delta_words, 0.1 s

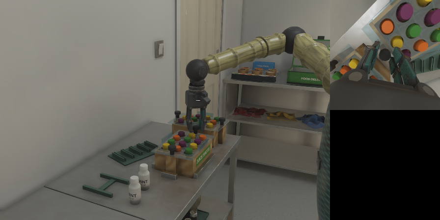R 120 462 1239, 0 100 0, -99 0 -16, 37. Base. Camera 1399, 0 30 95, 100 1 0

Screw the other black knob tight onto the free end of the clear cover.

R right 0 ccw 26 B500500500
